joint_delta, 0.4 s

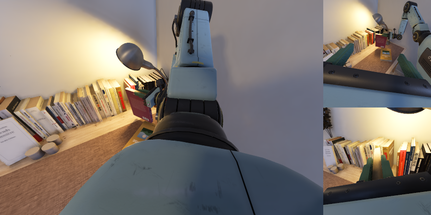R joints -3 123 -78 135 -63 -87 -20, 265 -558 266, 94 -33 -3, -32 -94 11, 20. L joints 72 27 -22 90 -61 86 -39, 437 89 547, -13 -96 -23, -97 17 -16, 110. Torso joints 268. Camera 39 -85 562, 16 -77 -62, -98 -20 0

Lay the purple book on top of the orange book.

R434493406489268408462480 L498501500501500500499500 T501
